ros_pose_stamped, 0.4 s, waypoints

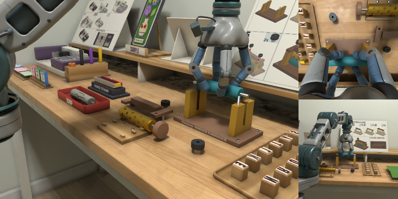R 633 -303 109, -1 0 -100, 75 66 0, 41, tips 0 -31 157, 31 0 157, 0 30 156, -30 0 156. Base. Camera 87 -639 280, 65 69 -32, 73 -69 1
pose: {position: {x: 0.6329, y: -0.3032, z: 0.1087}, orientation: {x: -0.410, y: -0.912, z: 0.000, w: 0.003}}
gripper: {position: 0.0412}
thumb: {thumb_x: 0.0000, thumb_y: -0.0307, thumb_z: 0.1569}
index: {index_x: 0.0309, index_y: 0.0000, index_z: 0.1570}
middle: {middle_x: 0.0000, middle_y: 0.0295, middle_z: 0.1565}
ring: {ring_x: -0.0296, ring_y: 0.0000, ring_z: 0.1564}
base: {forward: 0.0000, left: 0.0000, turn_left: 0.000}

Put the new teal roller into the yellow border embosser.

pose: {position: {x: 0.6321, y: -0.3039, z: 0.0898}, orientation: {x: -0.411, y: -0.912, z: 0.001, w: 0.002}}
gripper: {position: 0.0263}
thumb: {thumb_x: 0.0000, thumb_y: -0.0166, thumb_z: 0.1517}
index: {index_x: 0.0079, index_y: -0.0020, index_z: 0.1470}
middle: {middle_x: 0.0020, middle_y: 0.0095, middle_z: 0.1475}
ring: {ring_x: -0.0096, ring_y: -0.0020, ring_z: 0.1474}
base: {forward: 0.0001, left: 0.0000, turn_left: 0.000}
